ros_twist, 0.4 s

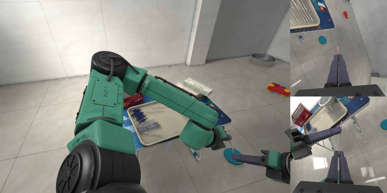R 477 192 587, -7 66 -75, 71 -50 -50, 4. L 512 266 586, 83 2 -56, 53 -36 77, 2. Camera 89 80 1048, 33 72 -61, 91 -42 0

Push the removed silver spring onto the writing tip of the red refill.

right_twist: {linear: {x: 0.006, y: 0.007, z: 0.000}, angular: {x: 0.00, y: 0.00, z: 0.00}}
right_gripper: {position: 0.000}
left_twist: {linear: {x: 0.000, y: 0.000, z: 0.000}, angular: {x: 0.00, y: 0.00, z: 0.00}}
left_gripper: {position: 0.000}
